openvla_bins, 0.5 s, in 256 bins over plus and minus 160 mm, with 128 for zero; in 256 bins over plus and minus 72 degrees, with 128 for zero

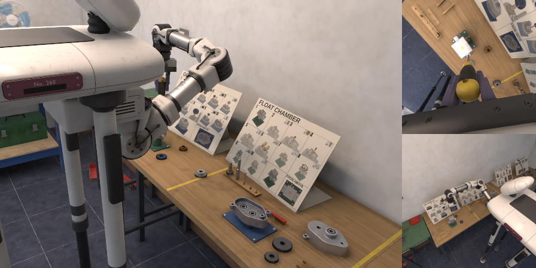R -162 -191 1467, -5 91 40, 97 -5 24, 31. Base. Camera 753, 6 -90 -43

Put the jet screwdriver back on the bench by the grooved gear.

159 116 66 121 124 120 51 128 128 128
